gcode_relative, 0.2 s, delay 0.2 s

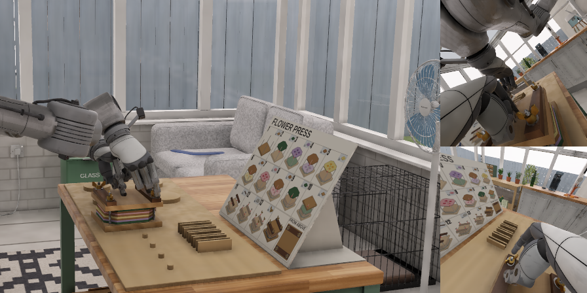R 695 -39 100, 38 4 -93, 9 -100 0, 23, tips 14 22 134, 16 75 136, 7 47 80, -11 43 71. L 639 24 84, 22 -54 -81, -29 76 -58, 0, tips 23 -48 87, 20 -49 133, 6 -47 81, -10 -43 72. Base. Camera 274 -1629 526, 34 92 -19, 94 -34 3

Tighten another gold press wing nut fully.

T1 G91 G1 X0.2 Y-0.1 Z12.3 A-0.1 B0.2 C2.1 S21.4
